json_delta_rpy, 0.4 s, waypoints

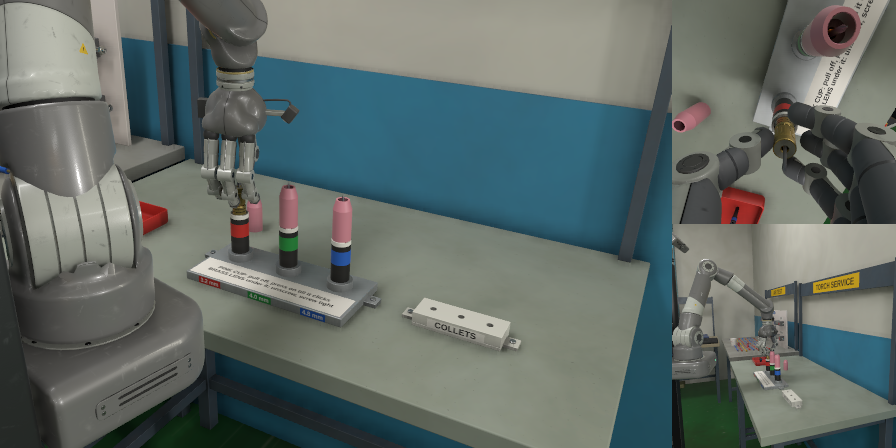R 469 209 147, 0 0 -100, -88 -48 0, 25, tips 0 -22 176, 30 12 175, 0 27 179, -30 10 175. Camera -243 -601 570, 70 58 -41, 65 -76 3

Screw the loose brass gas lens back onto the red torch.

{"arm": {"position": {"x": -1.2, "y": 0.0, "z": -0.9}, "rotation": {"roll": 0.4, "pitch": 0.3, "yaw": 39.5}, "grip": 0.19, "thumb": {"thumb_x": 0.0, "thumb_y": -4.9, "thumb_z": -0.7}, "index": {"index_x": 0.0, "index_y": 11.1, "index_z": 2.3}, "middle": {"middle_x": 0.0, "middle_y": -2.0, "middle_z": -1.5}, "ring": {"ring_x": 0.0, "ring_y": 13.5, "ring_z": 2.3}}}
